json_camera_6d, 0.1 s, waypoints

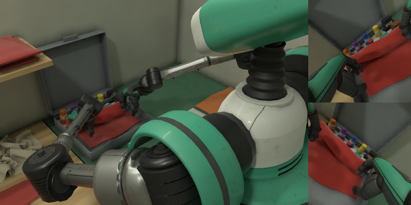R -99 34 1244, -9 83 56, -70 -45 55, 30, tips 15 24 124, 24 69 125, 6 69 125, -10 41 66, -22 39 59. L -246 104 1139, 0 78 62, 61 49 -62, 30, tips 15 -24 124, 24 -69 125, 6 -69 125, -10 -40 66, -21 -39 60. Base. Camera 789, 0 -83 -56
{"right": {"position": [-0.099, 0.034, 1.244], "rotation": [-0.704, 0.345, -0.621, -0.705, -0.447, 0.551], "gripper": 0.030, "thumb": [0.015, 0.024, 0.124], "index": [0.024, 0.069, 0.125], "middle": [0.006, 0.069, 0.125], "ring": [-0.010, 0.041, 0.066], "little": [-0.022, 0.039, 0.059]}, "left": {"position": [-0.246, 0.104, 1.139], "rotation": [0.790, -0.383, 0.478, 0.613, 0.488, -0.622], "gripper": 0.030, "thumb": [0.015, -0.024, 0.124], "index": [0.024, -0.069, 0.125], "middle": [0.006, -0.069, 0.125], "ring": [-0.010, -0.040, 0.066], "little": [-0.021, -0.039, 0.060]}, "base": [0.000, 0.000, 0.000]}

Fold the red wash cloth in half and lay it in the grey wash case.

{"right": {"position": [-0.096, 0.044, 1.246], "rotation": [-0.704, 0.346, -0.621, -0.705, -0.447, 0.551], "gripper": 0.030, "thumb": [0.015, 0.024, 0.124], "index": [0.023, 0.069, 0.125], "middle": [0.006, 0.069, 0.125], "ring": [-0.010, 0.041, 0.065], "little": [-0.021, 0.039, 0.059]}, "left": {"position": [-0.240, 0.116, 1.141], "rotation": [0.792, -0.383, 0.476, 0.611, 0.487, -0.625], "gripper": 0.030, "thumb": [0.015, -0.024, 0.124], "index": [0.023, -0.069, 0.126], "middle": [0.006, -0.069, 0.125], "ring": [-0.010, -0.040, 0.066], "little": [-0.021, -0.039, 0.060]}, "base": [-0.001, 0.000, 0.000]}
